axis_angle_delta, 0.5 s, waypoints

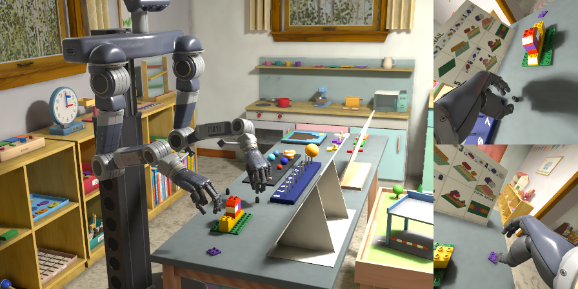R 497 -247 863, 36 7 -93, 93 -14 35, 43, tips 15 18 124, 24 75 125, 6 76 125, -10 40 66, -22 39 59. L 431 134 795, 8 0 -100, -84 53 -7, 28, tips 15 -26 125, 23 -68 126, 6 -68 125, -10 -40 66, -22 -40 59. Base. Camera 1317 -1365 1444, -56 79 -27, 82 57 -3

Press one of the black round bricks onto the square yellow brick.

right position: 1.9 -8.0 0.8; rotation: 0.45 -0.12 -0.89 8.5; gripper: 4.2; thumb: 0.0 0.0 0.0; index: 0.0 0.0 0.0; middle: 0.0 0.0 0.0; ring: 0.0 0.0 -0.1; little: 0.0 0.0 0.0
left position: 0.0 0.0 -0.1; gripper: 2.8; thumb: 0.0 0.0 0.0; index: 0.0 0.0 0.0; middle: 0.0 0.0 0.0; ring: 0.0 0.0 0.0; little: 0.0 0.0 0.0
base: 0.0 0.0 0.0
